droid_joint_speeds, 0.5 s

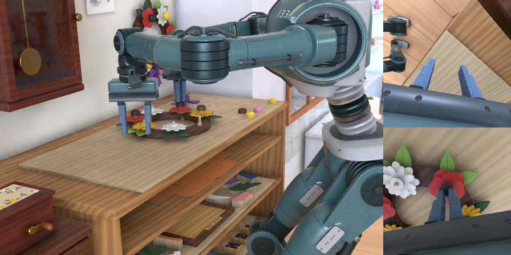R joints 66 73 -71 98 -98 86 -100, 434 -413 82, 1 0 -100, -83 -56 -1, 9. L joints 90 42 -90 98 -90 90 -32, 475 182 146, 0 -1 -100, 100 2 0, 46. Torso joints 334. Base. Camera 235 1350 492, 9 -96 -28, -100 -8 -4

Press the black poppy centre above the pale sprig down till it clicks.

[0.05, 0.09, 0.05, 0.11, 0.05, 0.09, 0.02, 0.91, 0.01, 0.02, 0.00, 0.03, 0.00, 0.00, 0.01, 0.59, -0.001, 0.000, 0.000, 0.000]
